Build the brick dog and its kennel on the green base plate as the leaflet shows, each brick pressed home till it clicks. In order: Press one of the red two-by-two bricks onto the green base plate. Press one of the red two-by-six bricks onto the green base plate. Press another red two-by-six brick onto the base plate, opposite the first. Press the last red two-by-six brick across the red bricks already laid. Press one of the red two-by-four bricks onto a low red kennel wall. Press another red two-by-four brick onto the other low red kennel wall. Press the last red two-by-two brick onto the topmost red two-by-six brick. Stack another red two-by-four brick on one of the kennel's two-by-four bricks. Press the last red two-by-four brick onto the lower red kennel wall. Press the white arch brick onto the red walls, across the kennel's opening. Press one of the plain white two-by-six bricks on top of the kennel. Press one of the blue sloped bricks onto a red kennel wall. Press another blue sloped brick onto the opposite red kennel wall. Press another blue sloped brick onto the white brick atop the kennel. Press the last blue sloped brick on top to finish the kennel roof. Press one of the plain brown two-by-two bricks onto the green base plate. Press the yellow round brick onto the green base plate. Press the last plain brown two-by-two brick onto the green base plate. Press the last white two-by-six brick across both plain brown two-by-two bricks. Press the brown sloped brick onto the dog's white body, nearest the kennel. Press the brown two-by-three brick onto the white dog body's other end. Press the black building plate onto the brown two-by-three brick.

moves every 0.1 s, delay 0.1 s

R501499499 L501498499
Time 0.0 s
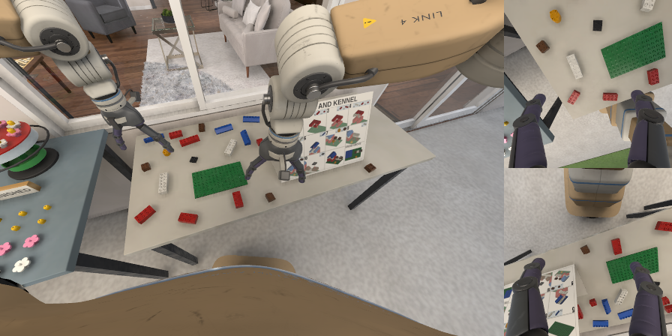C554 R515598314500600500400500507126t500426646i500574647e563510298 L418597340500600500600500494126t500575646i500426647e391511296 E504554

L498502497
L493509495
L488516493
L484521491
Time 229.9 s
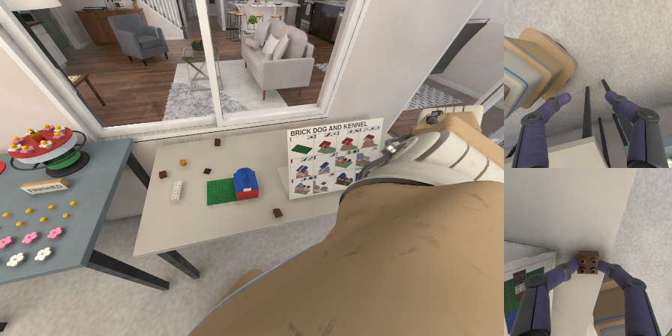C548 R644656358501600500536499407025t500479645i500520646e603554329 L392629224500600499400500508051t500534646i500467646e373537180 E458548

R502480500501501499500e508466497
R493479494499501501500e512465489
R487477493
R479475494
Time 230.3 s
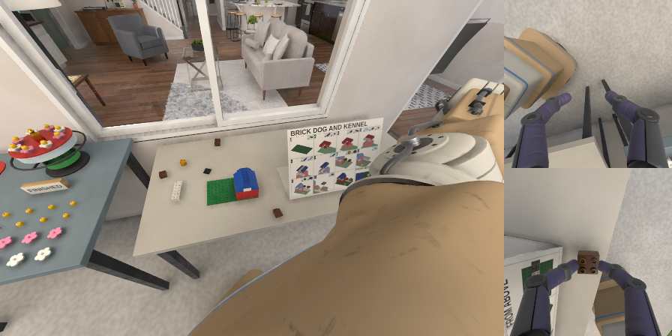C548 R643648358500600501535501406024t500479645i500520646e607542327 L392629224500600499400500508051t500534646i500467646e373537180 E458548

R463480493499501500500
R448487491
R441493490499501500500
R438496490
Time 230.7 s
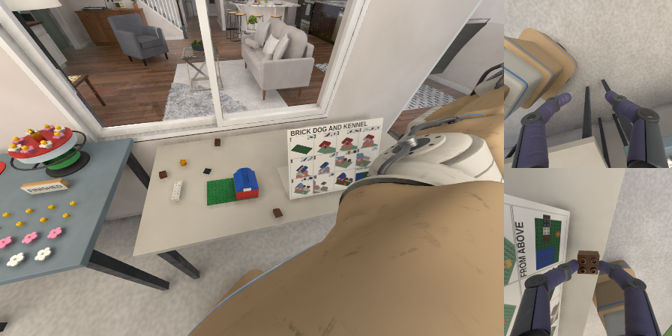C548 R625641355501600500534500406024t500479645i500520646e610528321 L392629224500600499400500508051t500534646i500467646e373537180 E458548

R438498490500502501500
R438499489500502501500
R438499489499502501500e499509505
R437499489
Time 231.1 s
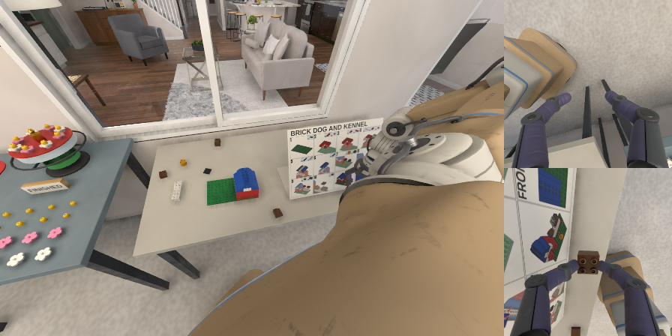C548 R598641350501600500532500405024t500479645i500520646e610525320 L392629224500600499400500508051t500534646i500467646e373537180 E458548

R437499490500502500500
R438499489
R438499489500501501500
R438499489500502501500
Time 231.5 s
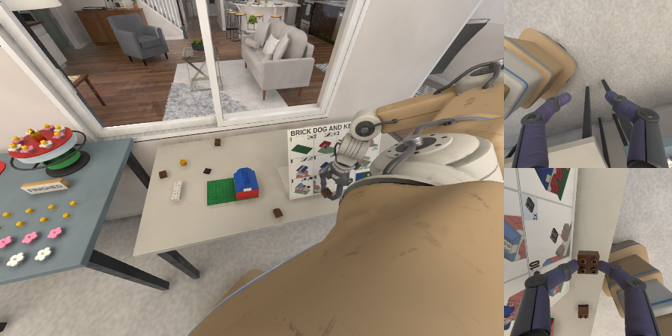C548 R570641346501600500530500405024t500479645i500520646e607533326 L392629224500600499400500508051t500534646i500467646e373537180 E458548

R439499489499502500500
R438499489
R438499489500502500500e449534531
R438499489e441523530
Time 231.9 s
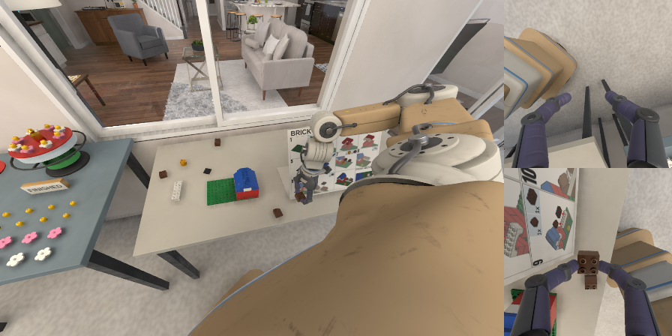C548 R543641342500600499528500404024t500479645i500520646e594549339 L393629224500600499400500508051t500534646i500467646e373537180 E458548

R437498489500502500500e433513528
R439498489e431502523
R439498489500501500500e427493517
R438499489500501500500e427485511
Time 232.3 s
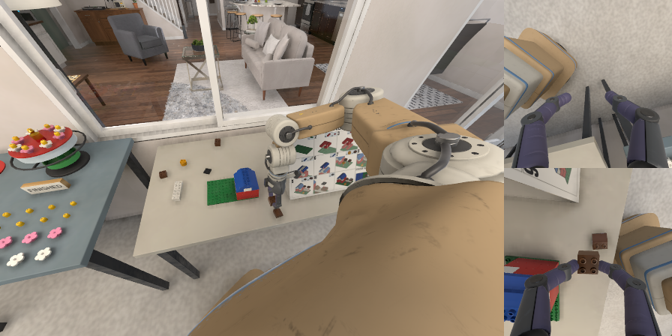C548 R516641337500600500525500403024t500479645i500520646e567555350 L393629224500600499400500508051t500534646i500467646e374537180 E458548

R439499489500502500500e429481503
R439498491e431481495
R438498495500501500500e438489488
R443498504500502501500e448497484
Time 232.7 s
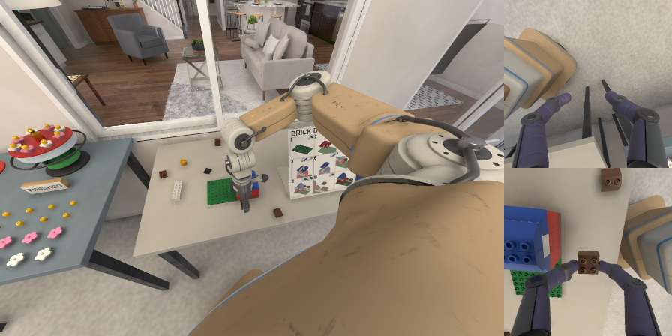C548 R492641334501600500523500403024t500479645i500520646e535547352 L393629223500600499400500508051t500534646i500467646e374537180 E458548

R455499524
R471500542500501501500
R486501549500501501500
R495505547501501501500
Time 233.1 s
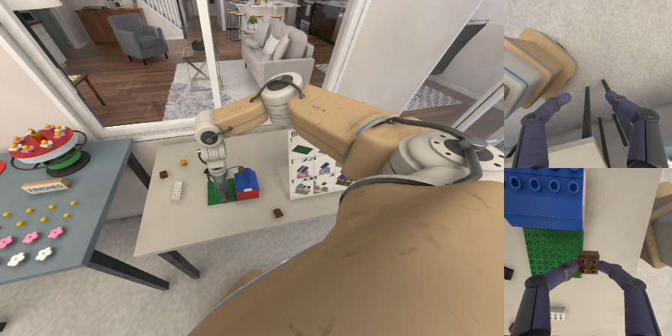C548 R471642347501600499520499402024t500479645i500520646e519547346 L393629224500600500400500508051t500534646i500467646e374537180 E458548

R500513533501501501500
R501519519
R502520508
R503516502
